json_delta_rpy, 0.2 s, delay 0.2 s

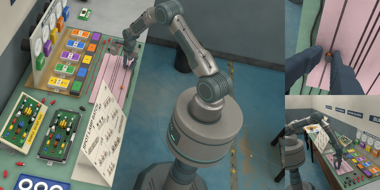R 295 -556 26, 0 0 -100, 93 -36 0, 22. Base. Camera 771 1005 1523, -25 -64 -73, -96 22 15

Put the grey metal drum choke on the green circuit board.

{"arm": {"position": {"x": 0.9, "y": 0.4, "z": 0.2}, "rotation": {"roll": 0.1, "pitch": 0.2, "yaw": 0.0}, "grip": 0.12}}
